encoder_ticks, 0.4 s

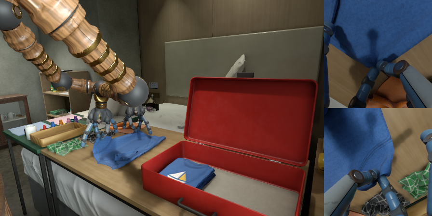R joints -12 47 -80 80 50 -80 -20, 432 334 90, -5 18 -98, -30 93 19, 0, tips 0 -9 180, 116 0 177, 0 11 180, -115 0 177. L joints 57 49 -84 74 49 -83 36, 706 409 48, 1 0 -100, -95 -31 0, 0, tips 0 9 179, 116 0 177, 0 -10 179, -116 0 177. Torso joints 498. Base. Camera 54 -756 502, 58 78 -23, 79 -61 -4
1909,2587,1136,2954,2613,1140,1816,0,0,-9,180,116,0,177,0,11,180,-115,0,177,2691,2607,1087,2892,2605,1100,2460,0,0,9,179,116,0,177,0,-10,179,-116,0,177,498,0,0,2048

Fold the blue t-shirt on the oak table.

2004,2552,1127,3033,2617,1153,1775,0,0,10,169,116,0,177,0,-15,164,-115,0,177,2679,2610,1096,2890,2613,1093,2463,0,0,-7,169,116,0,177,0,13,164,-116,0,176,498,0,0,2048
